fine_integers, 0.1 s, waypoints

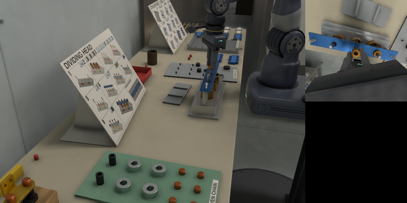R 322 143 152, 0 0 -100, 50 -87 0, 25. Base. Camera 229 1251 551, 25 -85 -46, -96 -28 -1
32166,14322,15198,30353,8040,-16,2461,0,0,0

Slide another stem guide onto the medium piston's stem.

32196,14315,12652,30410,8047,-80,1633,13,-76,0
